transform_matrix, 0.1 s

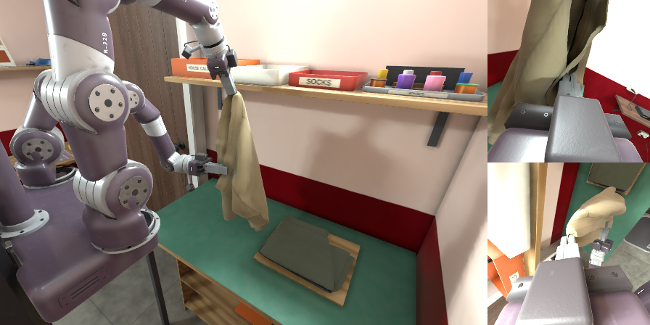R 474 -153 613, 53 4 -85, -75 -43 -50, 3. L 447 -146 343, 26 -97 2, -95 -25 20, 2. Base. Camera -112 -598 717, 75 50 -43, 56 -83 1
right matrix: 0.390 -0.751 0.533 0.474 -0.899 -0.435 0.045 -0.153 0.198 -0.496 -0.845 0.613; gripper: 0.003
left matrix: 0.191 -0.947 0.258 0.447 0.069 -0.249 -0.966 -0.146 0.979 0.203 0.018 0.343; gripper: 0.002
base: 0.000 0.000 0.000

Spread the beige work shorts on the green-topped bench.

right matrix: 0.413 -0.743 0.526 0.474 -0.882 -0.470 0.030 -0.158 0.225 -0.476 -0.850 0.608; gripper: 0.000
left matrix: 0.182 -0.903 0.390 0.461 0.047 -0.389 -0.920 -0.141 0.982 0.186 -0.029 0.343; gripper: 0.003
